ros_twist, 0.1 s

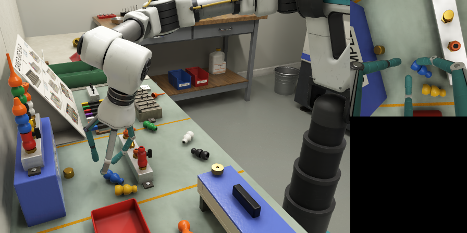R 650 -171 54, 21 -27 -94, -57 74 -34, 36, tips 0 -24 199, 21 12 199, -21 12 199. Base. Camera 796 452 510, -44 -77 -47, -87 50 -1

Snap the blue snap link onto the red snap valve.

twist: {linear: {x: 0.003, y: 0.001, z: -0.049}, angular: {x: 0.00, y: 0.00, z: 0.00}}
gripper: {position: 0.036}
thumb: {thumb_x: 0.000, thumb_y: 0.000, thumb_z: 0.000}
index: {index_x: 0.000, index_y: 0.000, index_z: 0.000}
middle: {middle_x: 0.000, middle_y: 0.000, middle_z: 0.000}
cmd_vel: {linear: {x: 0.000, y: 0.000}, angular: {z: 0.00}}
